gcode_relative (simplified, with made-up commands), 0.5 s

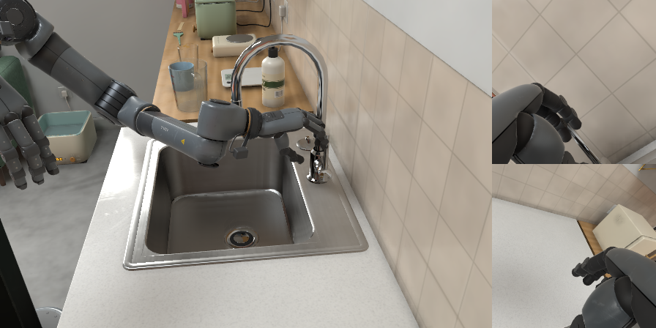R 498 8 1181, 0 0 -100, 100 0 0, 96, tips 17 -13 122, 29 106 124, 6 107 125, -18 107 121. L 655 531 1009, 30 50 -81, -51 -64 -58, 39, tips 16 -17 124, 26 -76 124, 6 -69 123, -15 -77 121. Camera 1140 -226 1519, -57 64 -52, 76 65 -4

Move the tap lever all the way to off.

T1 G91 G1 X0.7 Y0.2 Z-0.2
T2 G91 G1 X-46.0 Y-30.5 Z-14.6 A0.7 B-2.3 C-1.9 S45.8
T2 M100 (middle) 0.0 1.5 -0.2
